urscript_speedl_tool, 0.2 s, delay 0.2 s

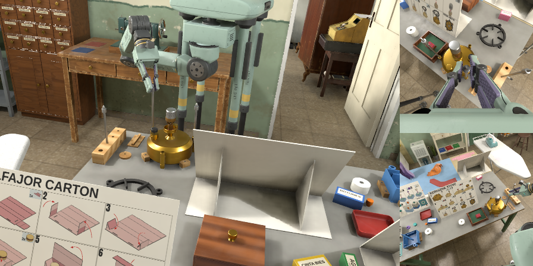R -139 440 1157, 29 74 -61, -90 0 -43, 15. Base. Camera 1485, 3 47 88, 100 -7 0

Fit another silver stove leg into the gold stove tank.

speedl(in_tool([-0.012, 0.000, 0.014, 0.00, 0.00, 0.00]), a=5)
rq_move(240)
set_base([0.000, 0.000, 0.00])
